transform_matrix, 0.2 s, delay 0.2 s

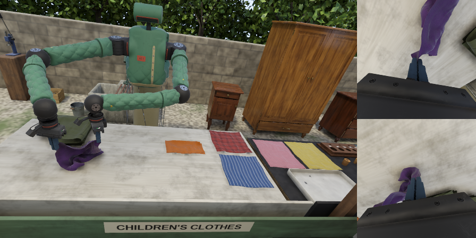R 907 -390 948, 0 0 -100, -16 -99 0, 2. L 844 -208 956, 0 0 -100, -91 -42 0, 2. Base. Camera 1654 65 1565, -86 14 -48, 9 99 12
right matrix: 0.987 -0.159 -0.001 0.907 -0.159 -0.987 -0.004 -0.390 -0.001 0.004 -1.000 0.948; gripper: 0.002
left matrix: 0.424 -0.905 0.003 0.844 -0.905 -0.424 -0.001 -0.208 0.002 -0.003 -1.000 0.956; gripper: 0.002
base: 0.000 0.000 0.000

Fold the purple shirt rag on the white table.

right matrix: 0.910 -0.415 -0.003 0.902 -0.415 -0.910 -0.002 -0.375 -0.001 0.003 -1.000 0.985; gripper: 0.004
left matrix: 0.350 -0.937 0.002 0.851 -0.937 -0.350 0.001 -0.181 0.000 -0.002 -1.000 0.989; gripper: 0.000
